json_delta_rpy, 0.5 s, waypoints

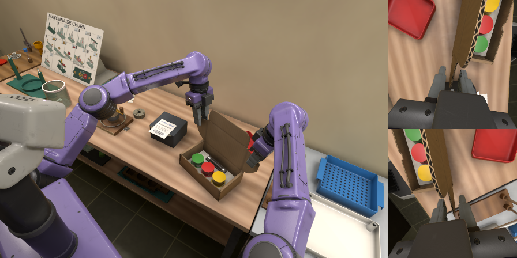R 591 -133 155, 1 21 -98, 100 -6 0, 26. L 606 116 155, -1 -21 -98, -100 6 0, 26. Base. Camera 95 -294 721, 55 48 -69, 70 -71 6

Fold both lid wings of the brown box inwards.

{"right": {"position": {"x": -0.9, "y": -0.1, "z": -0.7}, "grip": 0.00}, "left": {"position": {"x": -0.5, "y": -0.2, "z": -0.2}, "rotation": {"roll": 0.0, "pitch": -0.1, "yaw": -0.5}, "grip": 0.00}}
